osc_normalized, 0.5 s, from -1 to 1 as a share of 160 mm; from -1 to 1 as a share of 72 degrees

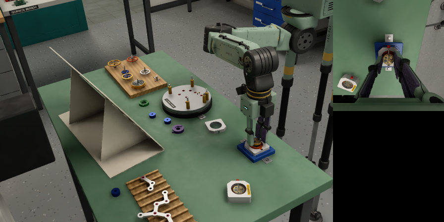R 671 325 54, -1 0 -100, -100 -2 1, 28. Camera 1222 969 729, -33 -76 -56, -89 45 -9

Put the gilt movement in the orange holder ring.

[-0.002, 0.000, -0.030, 0.000, 0.000, -0.007, 0.60]
